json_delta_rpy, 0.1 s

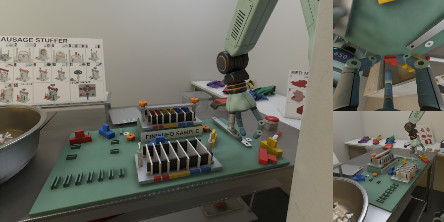R 302 -181 955, -29 -16 -94, 5 -99 15, 41, tips 0 -28 147, 24 14 147, -25 14 147. Base. Camera -62 267 1225, 86 -36 -35, -38 -92 2

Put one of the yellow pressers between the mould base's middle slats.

{"arm": {"position": {"x": -2.4, "y": -15.3, "z": 2.4}, "rotation": {"roll": 1.5, "pitch": -1.0, "yaw": 6.4}}}
